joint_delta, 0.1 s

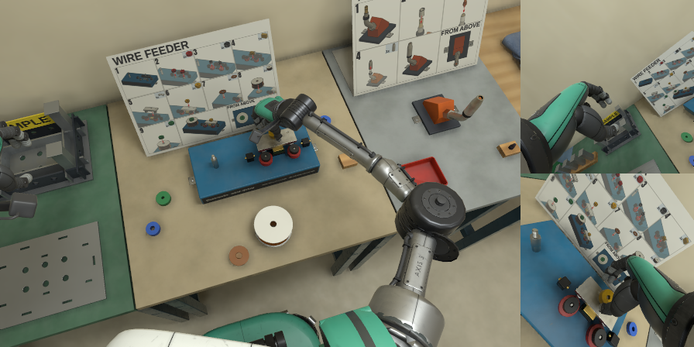R joints 77 49 -80 81 69 -50 16, 625 -234 103, -1 -1 -100, 95 32 -2, 45, tips 5 11 124, 23 70 125, 6 71 125, -10 40 66, -21 39 59. L joints 91 66 -48 123 -115 84 -134, 488 218 444, 37 -3 -93, -92 8 -37, 43, tips 15 -18 124, 24 -76 126, 6 -76 126, -10 -40 66, -22 -39 60. Torso joints 291. Camera 112 -96 986, 41 -9 -91, -27 -96 -3

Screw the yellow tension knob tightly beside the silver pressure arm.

R488546502567483504530487t512514500i500500500m500500500r500500500l500500500 L501497499500499502501501t500500500i500499500m500500500r500500500l500500500
